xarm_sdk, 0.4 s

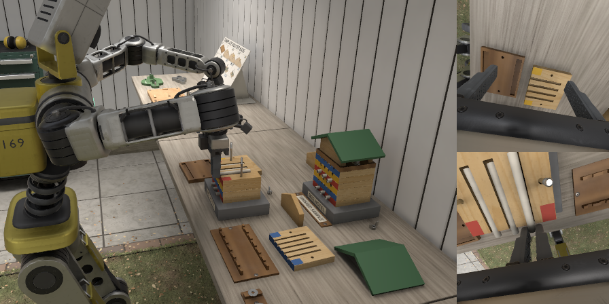R 414 -44 122, 0 0 -100, -8 -100 0, 10. L 510 269 130, 0 0 -100, 100 2 0, 110. Base. Camera 85 -1072 666, 31 86 -41, 94 -33 1
right.set_servo_cartesian([414.2, -44.3, 121.8, 179.9, 0.0, -4.5])
right.set_gripper_position(80)
left.set_servo_cartesian([510.1, 269.2, 130.5, -179.9, 0.2, 91.3])
left.set_gripper_position(850)
base.move(0.0, 0.0, 0.0)

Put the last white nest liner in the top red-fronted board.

right.set_servo_cartesian([412.3, -45.0, 120.3, 180.1, -0.5, -4.5])
right.set_gripper_position(142)
left.set_servo_cartesian([549.2, 215.1, 87.6, -179.8, 0.2, 91.3])
base.move(0.2, 0.0, 0.0)
